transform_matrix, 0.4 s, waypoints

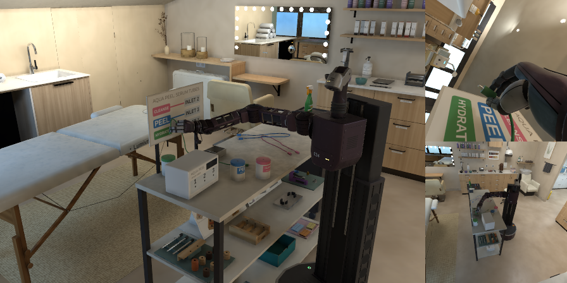R 582 -554 1101, 86 -50 0, 48 81 34, 8, tips 14 31 103, 20 53 105, 5 50 104, -9 36 47, -18 35 43. Base. Camera 1338 1076 1713, -49 -80 -35, -85 52 0
matrix: 0.168 0.475 0.864 0.582 0.296 0.812 -0.504 -0.554 -0.940 0.340 -0.004 1.101; gripper: 0.008; thumb: 0.014 0.031 0.103; index: 0.020 0.053 0.105; middle: 0.005 0.050 0.104; ring: -0.009 0.036 0.047; little: -0.018 0.035 0.043
base: 0.000 0.000 0.000

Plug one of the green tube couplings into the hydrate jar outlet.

matrix: -0.078 0.496 0.865 0.594 0.041 0.868 -0.494 -0.561 -0.996 -0.003 -0.089 1.050; gripper: 0.000; thumb: 0.014 0.047 0.097; index: 0.018 0.042 0.101; middle: 0.005 0.043 0.100; little: -0.018 0.034 0.043
base: 0.000 0.000 0.001
